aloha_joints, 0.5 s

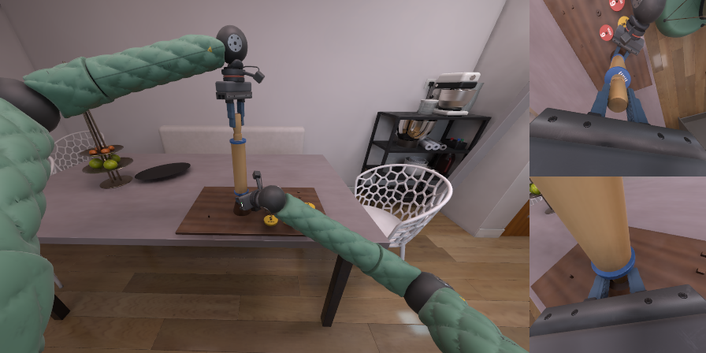R joints 58 12 -66 112 -149 60 34, 702 290 75, 51 73 -45, 82 -57 0, 28. L joints 124 52 -96 103 -66 105 -58, 703 290 377, 0 1 -100, -94 35 0, 28. Torso joints 452. Camera 149 30 490, 85 25 -46, 28 -96 0
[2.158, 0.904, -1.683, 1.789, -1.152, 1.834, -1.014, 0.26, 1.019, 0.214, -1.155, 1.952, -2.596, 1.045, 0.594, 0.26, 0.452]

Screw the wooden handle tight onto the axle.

[2.059, 0.907, -1.553, 1.791, -1.192, 1.896, -2.120, 0.18, 1.019, 0.215, -1.156, 1.952, -2.596, 1.045, 0.593, 0.09, 0.452]
